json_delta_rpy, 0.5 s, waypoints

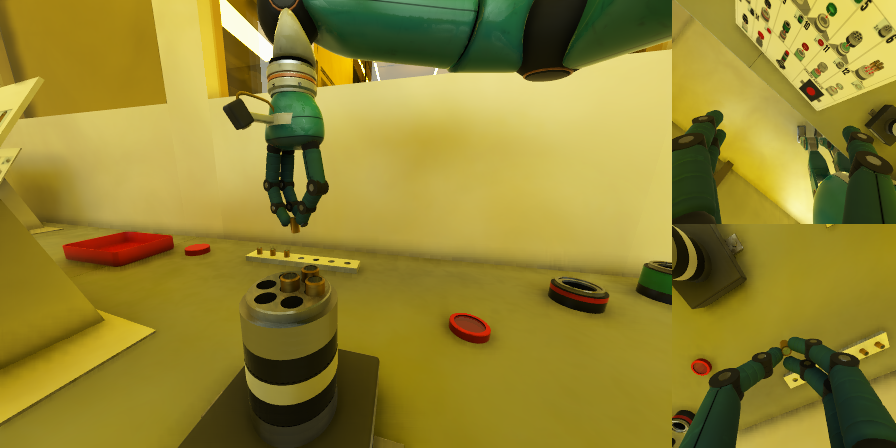R 493 -113 135, 0 0 -100, 91 42 0, 2, tips 0 -9 145, 12 12 148, -12 6 146. L 361 329 307, 24 0 -97, 0 -100 0, 126, tips 0 75 145, 12 -74 147, -12 -74 147. Base. Camera 191 -38 191, 89 -39 -22, -40 -91 0

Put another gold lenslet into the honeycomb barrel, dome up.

{"right": {"position": {"x": -95.5, "y": 31.2, "z": 30.0}, "rotation": {"roll": 0.1, "pitch": 0.5, "yaw": 38.7}, "thumb": {"thumb_x": 0.0, "thumb_y": 3.0, "thumb_z": -1.0}, "index": {"index_x": 0.0, "index_y": -5.9, "index_z": -2.9}, "middle": {"middle_x": 0.0, "middle_y": 0.1, "middle_z": 0.0}}, "left": {"position": {"x": 0.4, "y": 0.6, "z": 0.3}, "rotation": {"roll": -0.2, "pitch": 0.3, "yaw": 0.0}}, "base": {"forward": 0.0, "left": -0.2, "turn_left": 0.0}}
